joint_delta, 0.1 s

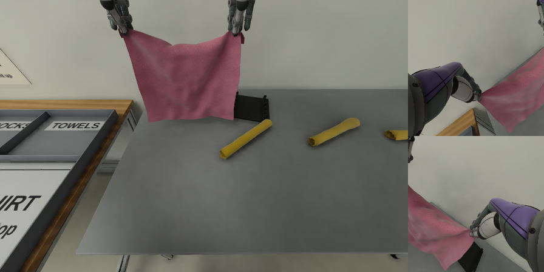R joints 153 36 -89 103 72 -77 64, 576 -67 1183, 28 4 -96, 95 11 28, 0, tips 15 37 126, 22 50 126, 4 49 126, -13 47 122. L joints 153 52 -90 105 77 -73 50, 578 170 1183, 27 -4 -96, -95 13 -27, 0, tips 14 -39 126, 21 -51 126, 3 -49 126, -13 -47 122. Torso joints 361. Base. Head 0 46. Camera 187 0 1242, 70 0 -72, 0 -100 0

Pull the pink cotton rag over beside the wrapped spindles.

Rt501514496i498492497m500497499r500500500 Lt502486496i499509497m501504498r500499500 B500500500 E500499
